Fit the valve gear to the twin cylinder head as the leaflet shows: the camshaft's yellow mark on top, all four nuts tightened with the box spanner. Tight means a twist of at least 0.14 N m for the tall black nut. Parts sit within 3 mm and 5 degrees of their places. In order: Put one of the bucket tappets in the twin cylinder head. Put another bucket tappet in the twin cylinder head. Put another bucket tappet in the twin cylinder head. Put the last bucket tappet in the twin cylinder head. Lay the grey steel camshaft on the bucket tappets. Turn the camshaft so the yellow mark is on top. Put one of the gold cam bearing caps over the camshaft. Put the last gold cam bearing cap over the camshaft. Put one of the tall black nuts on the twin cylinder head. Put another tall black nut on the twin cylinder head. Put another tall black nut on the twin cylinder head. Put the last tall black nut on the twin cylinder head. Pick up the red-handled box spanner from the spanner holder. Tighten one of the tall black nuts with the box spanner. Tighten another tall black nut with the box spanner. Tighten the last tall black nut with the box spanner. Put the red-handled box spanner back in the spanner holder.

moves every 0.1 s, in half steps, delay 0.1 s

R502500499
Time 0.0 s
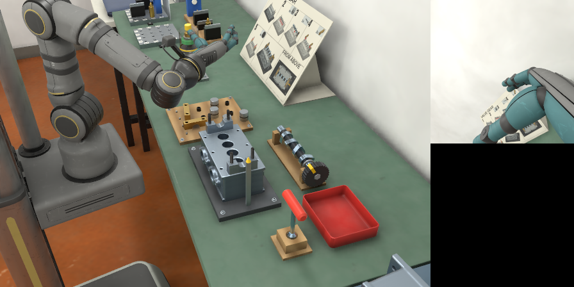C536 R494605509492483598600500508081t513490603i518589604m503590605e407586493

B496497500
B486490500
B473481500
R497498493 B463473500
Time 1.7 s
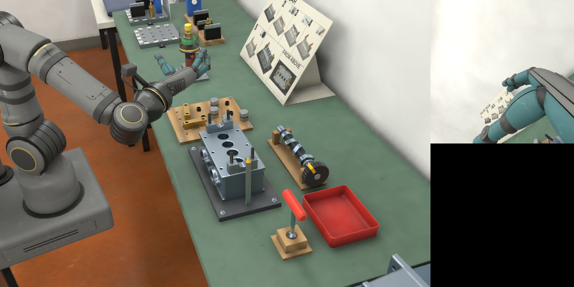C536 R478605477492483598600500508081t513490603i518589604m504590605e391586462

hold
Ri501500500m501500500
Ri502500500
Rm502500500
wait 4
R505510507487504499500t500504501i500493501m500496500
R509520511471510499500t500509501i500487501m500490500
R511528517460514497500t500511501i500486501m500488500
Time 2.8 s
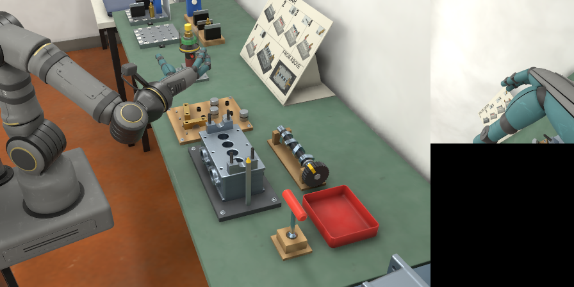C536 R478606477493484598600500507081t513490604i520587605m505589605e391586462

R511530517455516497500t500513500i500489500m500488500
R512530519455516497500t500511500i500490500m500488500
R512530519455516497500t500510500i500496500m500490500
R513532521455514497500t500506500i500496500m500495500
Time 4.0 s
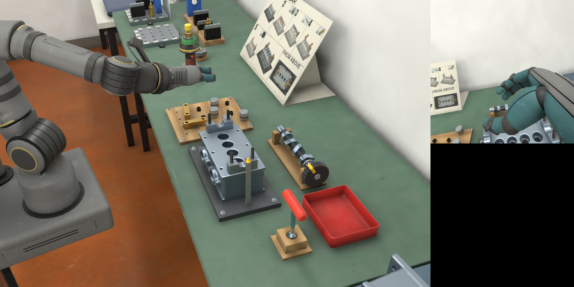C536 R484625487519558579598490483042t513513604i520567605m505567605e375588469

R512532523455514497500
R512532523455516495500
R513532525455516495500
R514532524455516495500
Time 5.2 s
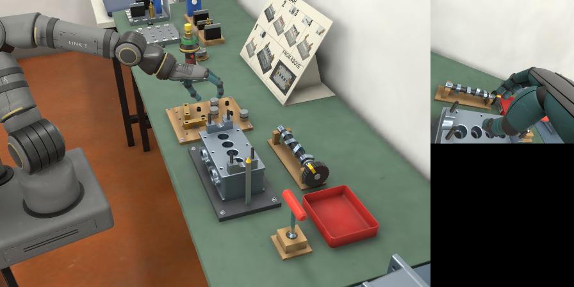C536 R490641497537592515591468476044t513512604i520568605m505568605e371597494

hold
hold
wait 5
R513500536499492498500
R522504573497482497500
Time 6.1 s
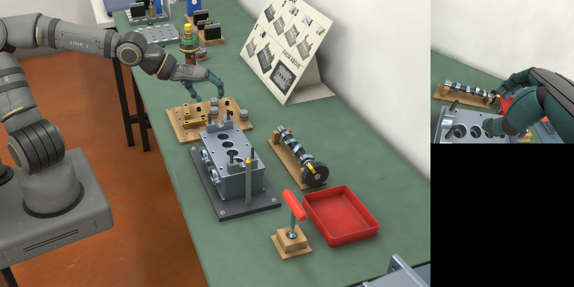C536 R490642497537592512591467476044t513512604i520568605m505568605e371598496

R528524605496470495500
R530548613494462496500
R529568611496456495500
R529576607494454496500
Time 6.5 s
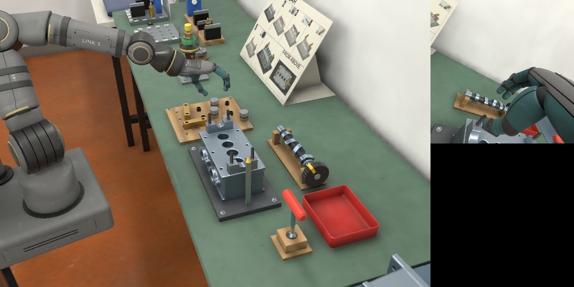C536 R495647514536592515593465493044t513512604i520568605m505568605e377596495

R525572598492456501500
R523564588487460510500
R521556576482464518500
R521556567478468526500
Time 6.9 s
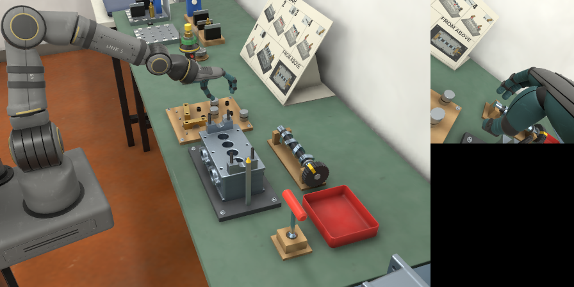C536 R498659530530594517593467517044t513512604i520568605m505568605e392592490

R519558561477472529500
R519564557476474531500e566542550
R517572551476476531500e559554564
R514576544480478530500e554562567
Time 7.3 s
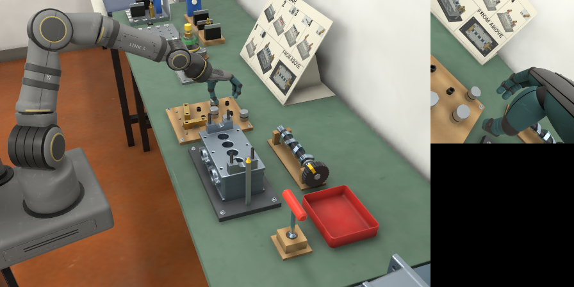C536 R501669540512599507592486535044t513512604i520568605m505568605e404595495

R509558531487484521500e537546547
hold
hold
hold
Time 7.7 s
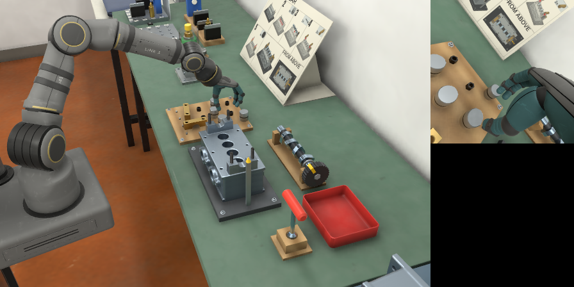C536 R502678545501600500590499544044t513512604i520568605m505568605e411604504

hold
R486500497501498502500
R472500494501496502500e477490497
R458498493501494502500
R457498496
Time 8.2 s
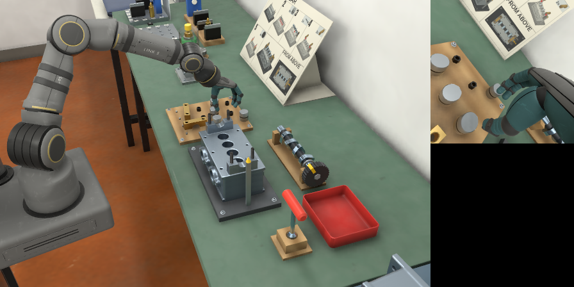C536 R500678545500600500589500545044t513512604i520568605m505568605e410603504

R468498496500496500500
hold
hold
hold
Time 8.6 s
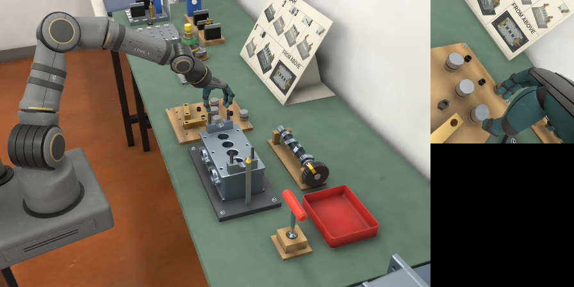C536 R494678544500600500588500547044t513512604i520568605m505568605e406600502

hold
R503524501
R503546501e510518520
R503560501e511526528
R502554499e507524527
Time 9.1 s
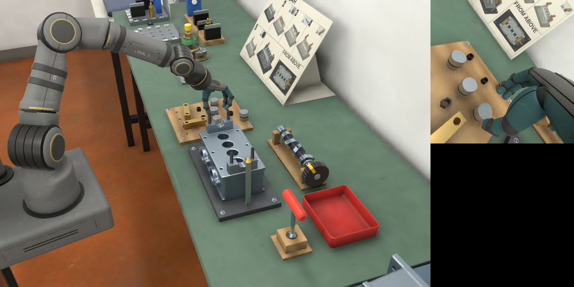C536 R494681544500600500588500547044t513512604i520568605m505568605e406601503

R501536497e505516517
Re503508507
hold
hold
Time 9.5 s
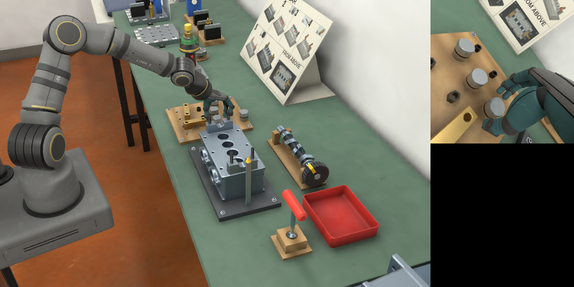C536 R494688544500600500588500547044t513512604i520568605m505568605e407604507

hold
Rt500503500i500497500m500498500
Rt500505500i500495500m500496500
Rt500505500m500496500
Rt500505500i500495500m500496500
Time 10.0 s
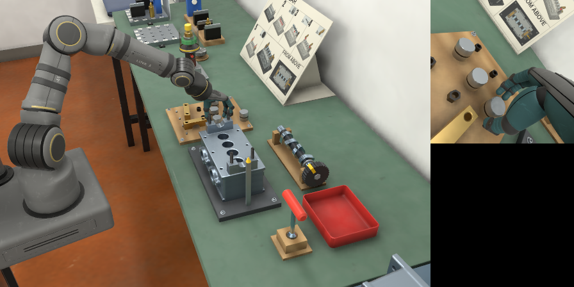C536 R494688544500600500588500547040t513513604i520566605m505566605e407605507

Rt500504500i500496500m500496500
Ri500496500m500496500
Rt500503500i500496500m500496500
Rt500504500i500496500m500496500
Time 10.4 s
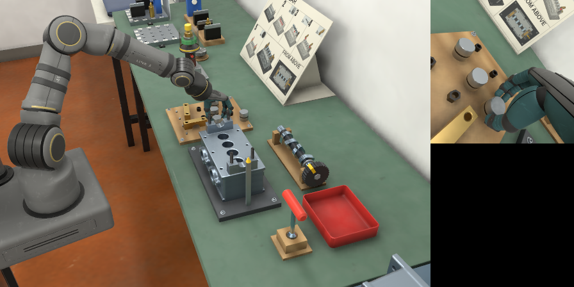C536 R494688544500600500588500547030t513518604i520560605m505561605e407605507

Ri500496500m500496500
Rt500501500i500496500m500496500
Rt500499500i500501500m500496500
Rm500496500
